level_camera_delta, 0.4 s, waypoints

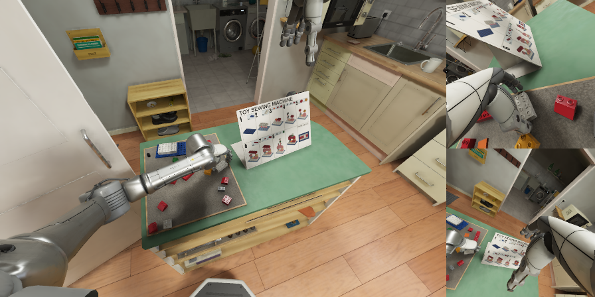R 168 147 442, 0 100 0, -11 0 99, 104, tips 9 -10 133, 25 112 135, 6 113 135, -11 113 131. L -8 703 530, 0 100 0, -73 0 -68, 77, tips 11 -4 133, 26 -97 135, 6 -97 135, -11 -44 71. Base. Camera 737, 0 74 67, 100 0 0

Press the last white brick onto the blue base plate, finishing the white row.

R500500500500500500500m500500500 L499502500500500500493t501495500i500505500m500503500r500500499 B500500500
